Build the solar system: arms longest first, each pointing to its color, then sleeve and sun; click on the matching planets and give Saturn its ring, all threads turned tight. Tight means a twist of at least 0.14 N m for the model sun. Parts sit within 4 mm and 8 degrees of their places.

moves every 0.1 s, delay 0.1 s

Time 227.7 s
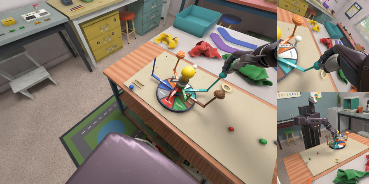C558 R592573322500600500514500599000t513534603i519545604m505545604r492534553l482533547e608524233

R505503460500503500500t500491501i500508501m500508501r500500502
R509517455500504500500t500489501i500511500m500510500r500500502l500500501
R512528456500504500500
R513537458500505500500t500495500i500505500l500500501
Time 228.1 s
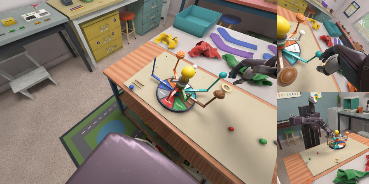C558 R595575307500600500518500598024t513521605i520558605m505558605r492534555l483533549e613528218

R514539460500505500500
R514540461499505500500e502518462
R515540461499505500500
R515540463500504500500
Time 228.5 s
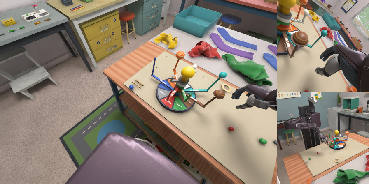C558 R601591291500600500525500597030t513518604i520561606m505561605r492534556l482533550e614536202

R515540465500504500500
R513534471500504500500
R509525480499503500500
R505514489
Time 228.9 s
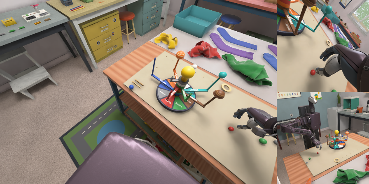C558 R607605278500600501530499595030t513518604i520561606m505561605r492534556l482533550e612544191

hold
R499502500
hold
hold
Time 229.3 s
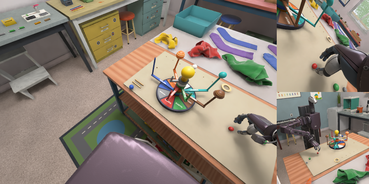C558 R608607276500600500531500595030t513518604i520561606m505561605r492534556l482533550e612544190

R499508501
R499515501
R499520501
R499521501t500505500i500494500m500495500
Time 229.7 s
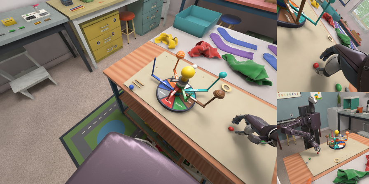C558 R608612276500600500531500595030t513518604i520561606m505561605r492534556l482533550e613546192

R499518500
R499513500t500505500i500494500m500495500
R499507500t500504500i500494500m500495500
Rt500504500i500494500m500495500
